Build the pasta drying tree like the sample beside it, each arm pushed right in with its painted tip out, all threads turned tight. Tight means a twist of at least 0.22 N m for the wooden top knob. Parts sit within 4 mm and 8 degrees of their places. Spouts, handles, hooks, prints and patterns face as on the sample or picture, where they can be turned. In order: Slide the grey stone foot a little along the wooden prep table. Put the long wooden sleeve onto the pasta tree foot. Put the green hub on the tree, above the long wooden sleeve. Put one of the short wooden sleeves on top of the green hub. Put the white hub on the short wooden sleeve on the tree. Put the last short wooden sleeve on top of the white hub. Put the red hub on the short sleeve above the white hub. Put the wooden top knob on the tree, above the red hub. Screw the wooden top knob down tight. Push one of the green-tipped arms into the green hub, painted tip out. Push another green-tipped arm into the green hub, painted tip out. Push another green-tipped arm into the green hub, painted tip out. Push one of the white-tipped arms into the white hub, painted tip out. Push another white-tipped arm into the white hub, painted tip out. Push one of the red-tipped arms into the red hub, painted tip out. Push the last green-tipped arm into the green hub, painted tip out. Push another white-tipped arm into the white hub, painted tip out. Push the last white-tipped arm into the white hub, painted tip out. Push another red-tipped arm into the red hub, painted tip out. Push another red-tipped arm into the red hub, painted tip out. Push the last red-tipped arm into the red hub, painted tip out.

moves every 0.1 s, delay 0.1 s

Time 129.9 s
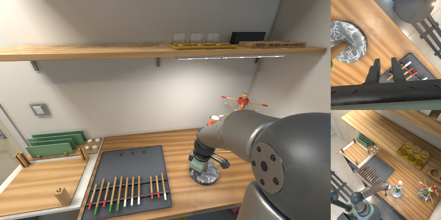C531 R527644343496600504442501419023e538529272 E491530

R448518501500518501500e531510534
R446518501500518500500e519512542
R446518501501518501500e508513546
R448517501501517501500e495513544
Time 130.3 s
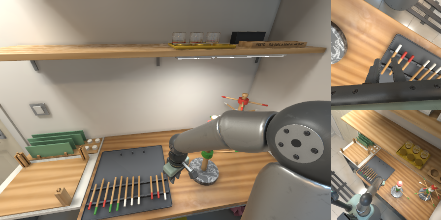C531 R506651343497600505424501435023e546532284 E491530

R449516501500517501500e480512538
R447515500500518501500e470512533
R445515500501518500500e464513531
R443516500501517500500e460515530
